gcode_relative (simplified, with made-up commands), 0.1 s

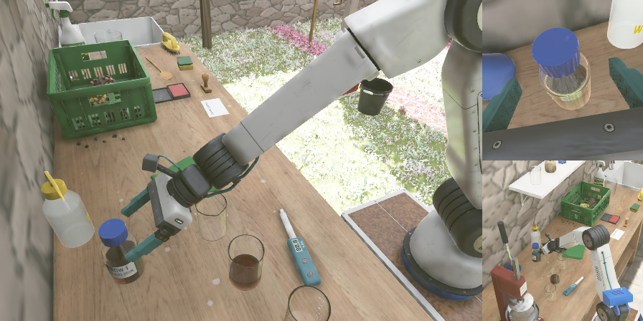R 872 -284 999, 82 -7 -57, -8 -100 0, 100. Camera 841 134 1486, -33 -69 -64, -91 42 2

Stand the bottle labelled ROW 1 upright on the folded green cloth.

G91 G1 X8.7 Y-0.8 Z-12.8
